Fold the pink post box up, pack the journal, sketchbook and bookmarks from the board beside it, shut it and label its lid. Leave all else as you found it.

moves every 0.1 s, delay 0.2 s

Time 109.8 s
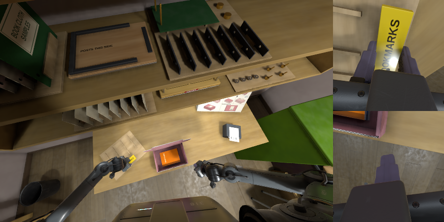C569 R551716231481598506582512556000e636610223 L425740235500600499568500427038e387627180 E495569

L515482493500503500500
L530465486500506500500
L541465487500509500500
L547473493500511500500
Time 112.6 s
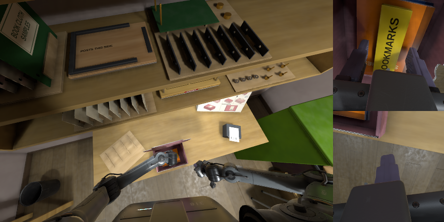C569 R551716231481598506582512556000e636610223 L508736245500600500525500403062e433649211 E495569

L493469495500486498500
L488473491500473497500
L480481485500466496500
L476488482500463496500
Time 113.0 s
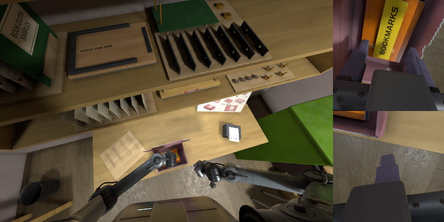C569 R551716231481598506582512556000e636610223 L505723242502600500544499410062e429649199 E495569

L473493480500462496500
L474495480500462496500
L474496480500463495500e463484484
L474496480500463495500e462482487
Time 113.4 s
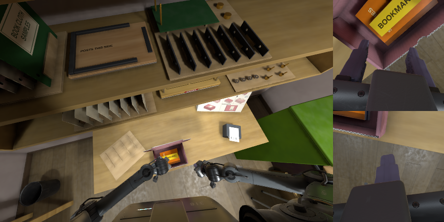C569 R551716231481598506582513556000e636610223 L494719234508600503586495449062e415645186 E495569

L473496480501464496500e465481486
L476497480500466496500e472481486
L485498488500479497500e483488492
Le494496499
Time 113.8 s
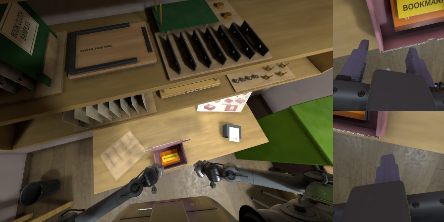C569 R551716231481598506582512556000e636610223 L483717225511599509599488501062e400636180 E495569

L501500500500499500500
hold
B499501500
B492503502
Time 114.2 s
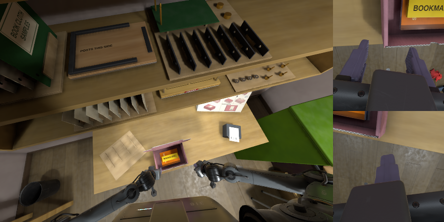C569 R551716231481598506582512556000e636610223 L482717224512599510599488508062e398635179 E495569

B479507505
B464512508
B453516511
B448518512
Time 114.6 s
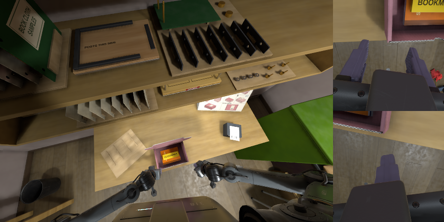C569 R551716232481598506582512556000e636610222 L482717225512599510599488507062e399635179 E495569

B449517512
B454515511
B463512509
B477508506
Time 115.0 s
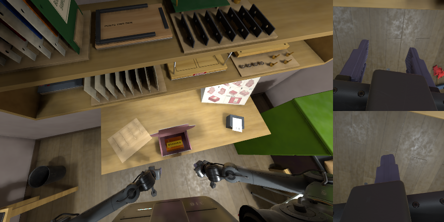C569 R551716231481598506582512556000e636610223 L482717224512599510599488507062e399635179 E495569

L500500503 B492503502
hold
hold
hold
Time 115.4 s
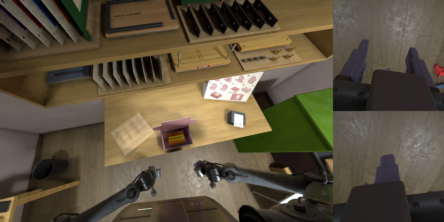C569 R551716232481598507582512556000e636610222 L482717225512599510599488507062e398635179 E495569

hold
hold
hold
L500500503501500500500
L501500509503501498500
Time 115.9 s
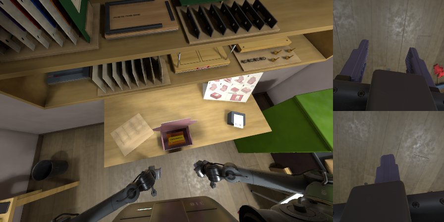C569 R551716231481598506582512556000e636610223 L482717224512599510599488507062e399635179 E495569

L502501517505502497500e494499511
L502501525508503496500e490499520
L502500533510504494500e488498524
L503499536511505492500e486496527
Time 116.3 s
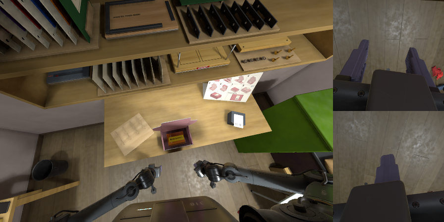C569 R551716231481598506582512556000e636610223 L482717232516597517599483503062e396635184 E495569

L503496540512506491500e484493531
L501494543511507490500e482490533
L498493542510508489500e481487535
L496491540509508489500e480484535
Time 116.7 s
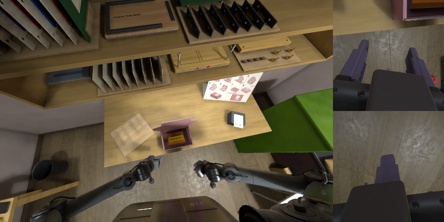C569 R551716231481598506582512556000e636610223 L483716249531590531595471491062e390633198 E495569

L493489538508509489500e481480534
L490487536506509489500e481477532
L487485532504508490500e482476529
L484485528502508491500e484475525
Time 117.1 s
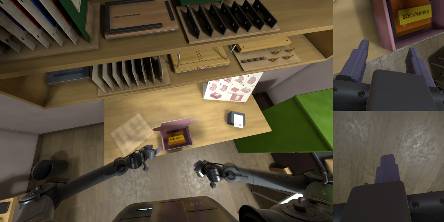C569 R551716231481598506582512556000e636610222 L481711266549579537587458474062e381624213 E495569

L482485524500507492500e485475521
L480485521499506493500e487476518
L481485517498505494500e489478514
L484486514498503495500e491481511
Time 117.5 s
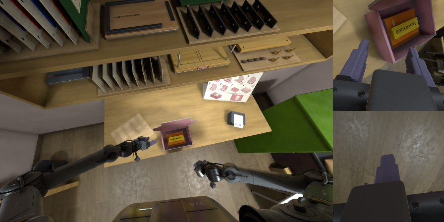C569 R551716231481598506582512556000e636610223 L473704277562572532578448465062e375613222 E495569

L486489511498502496500e493485508
L489492508498502498500e495489506
L493494505499502499500
hold
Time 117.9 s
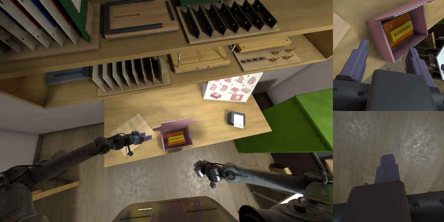C569 R551716231481598506582512556000e636610223 L466699282567569527573443464062e371606226 E495569

hold
hold
hold
hold
hold
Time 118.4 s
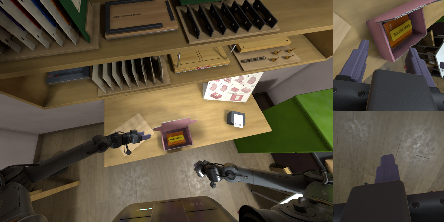C569 R551716231481598506582512556000e636610223 L466699283568569526573442463062e371605226 E495569

L500500501
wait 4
R500501505501497500500
R501503516502492500500
R503506531504485500500
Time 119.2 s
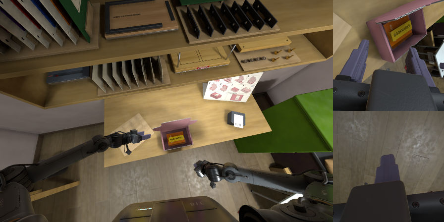C569 R551716232481598507581512558000e636610223 L466699283568569526573442463062e371606226 E495569

R505506546506478500500e497502511
R509504557507473500500e496502513
R513501564506470499500e495500519
R517494570506469498500e494500522
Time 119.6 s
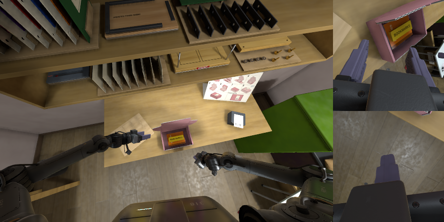C569 R553718251478597508559506581000e634611228 L466698283568569526573442463062e371606226 E495569

R520486570505469498500e494498523
R523480564503471498500e494497523
R523474558501474499500e494496522
R521471548500477501500e494496520
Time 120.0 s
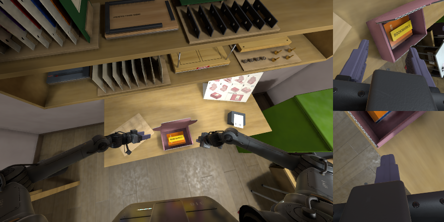C569 R562713281477597505516498599000e632610238 L466699283568569526573442463062e371606226 E495569

R518470537499482502500e495496516
R513475525499487501500e496497513
R508482516499491501500e497498510
R504491508499495501500
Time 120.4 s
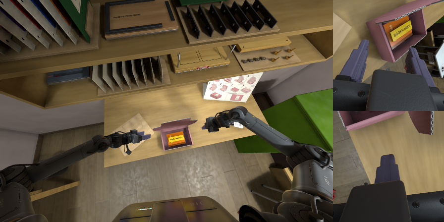C569 R570701298475597498487499599000e630608245 L466699283568569526573442463062e371606226 E495569

hold
R500500500
hold
hold
hold
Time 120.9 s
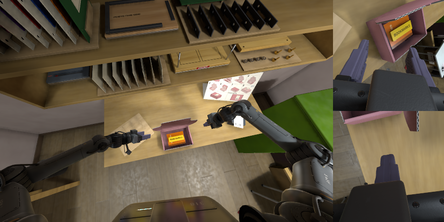C569 R571698300474597496483500599000e629608246 L466698283568569526573442463062e371605226 E495569

hold
hold
R501500500
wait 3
R500522503500500500532 L498507512499500499460
R500540508 L495514523499499499460
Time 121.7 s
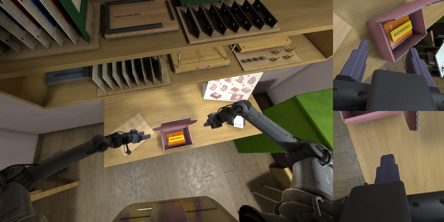C569 R571698300474597496483500599000e630608246 L466698283568569526573442463062e371605226 E495569

R496527519 L494516527500499500460
R493503529 L495516524
R493491528 L497510517500500500460
R495491518 L499503506500500500460
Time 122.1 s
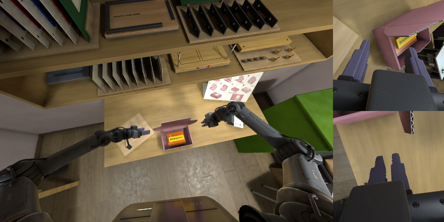C569 R570708308474596496483500599028e622614252 L464705294568568526573441464044e376610232 E495569

R497495507 L500500499500500500471
R499498502 L500500499
hold
hold
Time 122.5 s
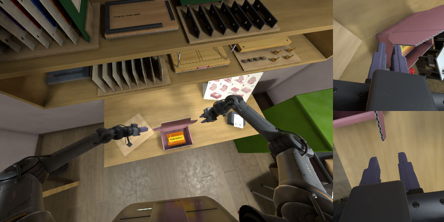C569 R568705312474597496483500599032e619613255 L463706295568568526573441464000e377610232 E495569

hold
hold
R490500498
R479500496
R474501495
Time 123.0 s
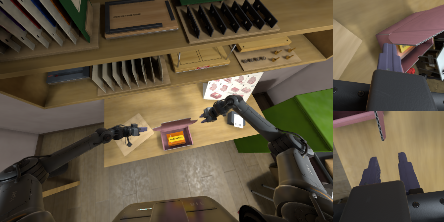C569 R567705312474597496483500599032e619614255 L463706295568568526573441464000e377610232 E495569

R475500496
R475500496
R476500496500500500468 L501500501
R485500497 L507500501
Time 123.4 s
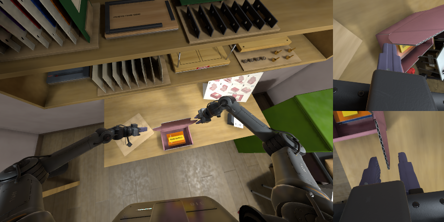C569 R556705310474597496483500599032e615617257 L463706295568568526573441464000e377610232 E495569

L513500502
L514500502500501500500
L510500502
hold
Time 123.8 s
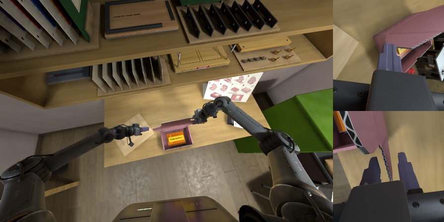C569 R552705309474597496483500599017e613618258 L468706296568568526572441464000e378612234 E495569

L501500500
hold
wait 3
R500500498500507500500 L507500498e502499504
R500500496500514500500 L514500496
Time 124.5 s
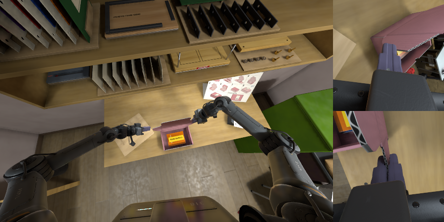C569 R552705310474597496483500599007e613618258 L469706296568568526572441464000e379612234 E495569

R500500494500518500500 L515500493
R500500493500522500500 L511500490
R498500492500527501500 L511500485
R496501491500531501500 L513500482
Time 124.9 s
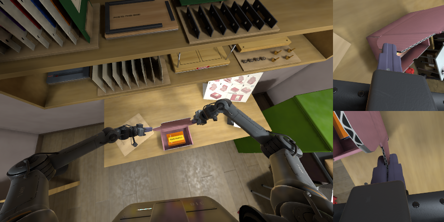C569 R552706308475597502505499600007e617619252 L473706294568569526573441464000e380613235 E495569

R494501491500534501500 L516500481
R493501491500535501500 L518500482
R491501492500536501500 L520500485
R490501492500536501500 L522500487
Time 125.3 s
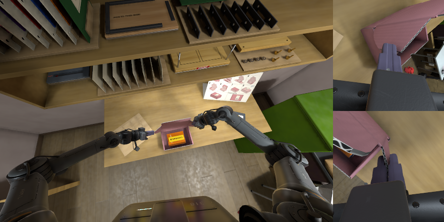C569 R552706304479597514551499586007e620622243 L478706286568569526573442464000e380615232 E495569

R489501493500536501500 L522500491
R488501495500536501500 L522500494
R489500496499533501500 L518499498
R490500497499527501500 L514499500
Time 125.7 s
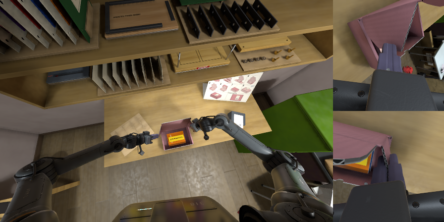C569 R548706301488596524589499546007e616628237 L487706281568569526573441464000e383619232 E495569

R493501499500518500500 L509499501
R495501499501510500500 L506500500
R498503495506505501500 L504504496e502501502
R500505491511501502500 L503507491
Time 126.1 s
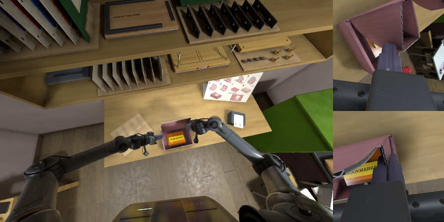C569 R545706300497596526599500513007e610633235 L492706281568569526573441464000e386621233 E495569

R501506487512499503500 L503509488
R500507487512499503500 L502510489
R501508487512499503500 L502511490
R501509487513499503500 L502512490
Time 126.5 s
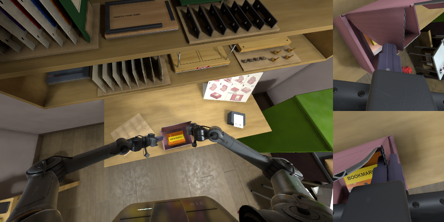C569 R545707296495591542599501510006e622625231 L493709277568568526572441464000e386622232 E495569

R502510487514499503500 L502513489
R502511487514500503500 L502514489
R502512487515500502500 L502516490
R502513488515499502500 L502516491
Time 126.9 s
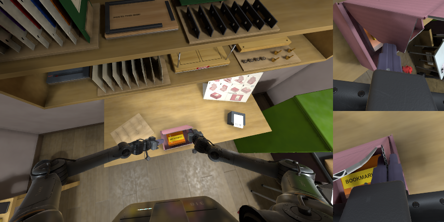C569 R546710291490579560599504511006e623624229 L494714273568568526572441464000e388625230 E495569

R501514489516499502500 L500516492
R501516489517499502500e480519487 L491511495
R501518489519499502500e475521487 L481504496500500501500
R501519491520499503500 L477494495503502509500
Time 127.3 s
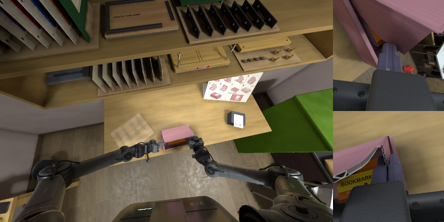C569 R547716286487562577599505512006e616631223 L494721269568568525572441464000e390627228 E495569

R500519492520499503500 L479486492506504518500
R500517494519500503500 L482481492507505523500e487485505
R499515495516500503500 L483479492508505524540e492488508
R499509497509500501500 L487476493508505524540
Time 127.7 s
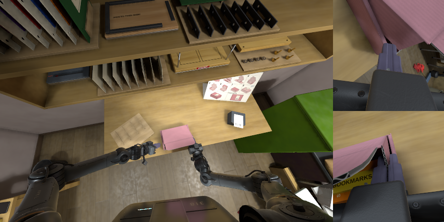C569 R548724283484536592599506515006e601642215 L485718266556578527580457458000e384622228 E495569

R499504498503500500520 L492474493507506524540
L498473496507506524540
L500472496507505524540
L501471497508505524540
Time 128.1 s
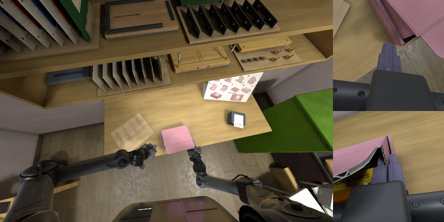C569 R548727281484524596599506515006e593646213 L480707263528590533585493448000e384620232 E495569

L501473497508505523540
L501483498505503515540
L501494499502501506540
L500499501500500501530
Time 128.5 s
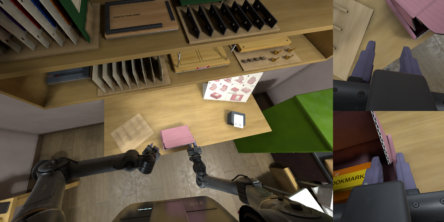C569 R548727281484524596599506515026e593645213 L481695261501591542578526442056e393629231 E495569

L500500501500500500500
hold
hold
hold
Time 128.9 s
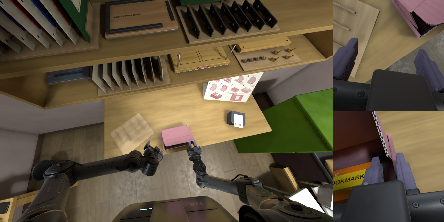C569 R548727281484524596599506515026e593645213 L480694261499590543576529442094e394629231 E495569

hold
R502497490e504498488
R503495479e508496479
R504495473e509496478
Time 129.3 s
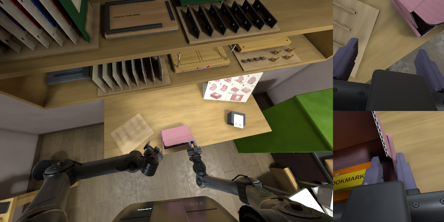C569 R548726280484524596599506515026e593645211 L480694262499590543576529442094e394629231 E495569

R507494479499499500500e514493483
R523494493492496502500e542479495
R538493508484493504500e567462509
R540492525479491505500 L508491504
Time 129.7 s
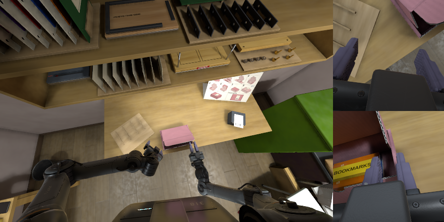C569 R553724271481529594598509517026e603640204 L480694261499590543576529442094e394629231 E495569

R528495538477490506474 L514477509
R512500548476489505500 L517470511500499500500
R498504552475489505500 L519469511
R488505555475489505500 L523473512
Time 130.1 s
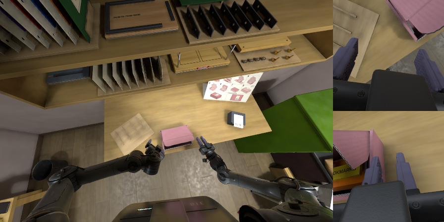C569 R565722286465556576594523526021e628622218 L485686264499590543577528442094e399637220 E495569

R486506555474489505500 L529479513500499501500
R484508553474490505500e482499555 L534488512
R478510549474490505500e466506561 L537497510
R467514533474490505500e452511560 L537502509
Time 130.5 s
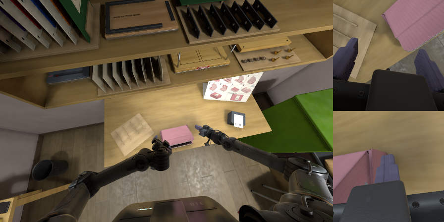C569 R559725310450575544587541528000e626617239 L498677269498591542577528443094e416644219 E495569

R456518511474490505500 L537503509501499499500
R454520493476490505500 L535504507500499499500
R458518485479491504500 L531504506
R470513485483493503500 L525503505
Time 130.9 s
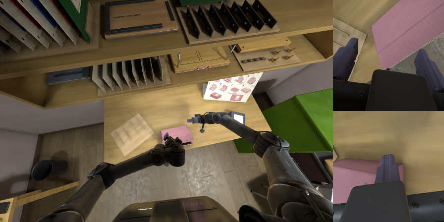C569 R542733316440579506578558523000e602623262 L514679273497590543578529444094e430645228 E495569

R480508486488495502500 L518502504
R490504490493497501500 L511502502
hold
hold
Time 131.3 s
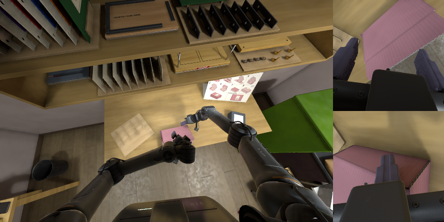C569 R532737310437576487574565517000e582625270 L522680275497590543578529444094e438645231 E495569

hold
L500501500
L500508498500499500500
L500514497
L500515499
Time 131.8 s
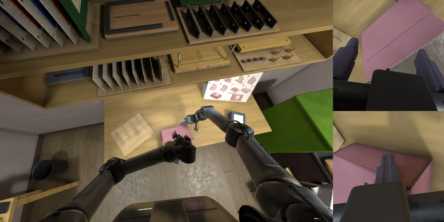C569 R532737310437576486575564517000e581625270 L523680275498590543578528444094e438645232 E495569

L499513502
L499511503
L499510503
L500510500
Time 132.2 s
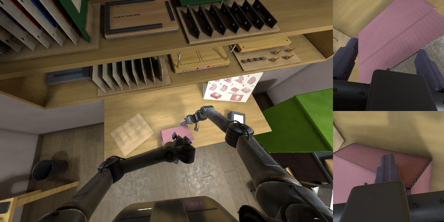C569 R532737310437576486575564517000e581625270 L522686275497590543578528445094e436644234 E495569

L500514499
L500517497
L500519497
L499520497502498502500
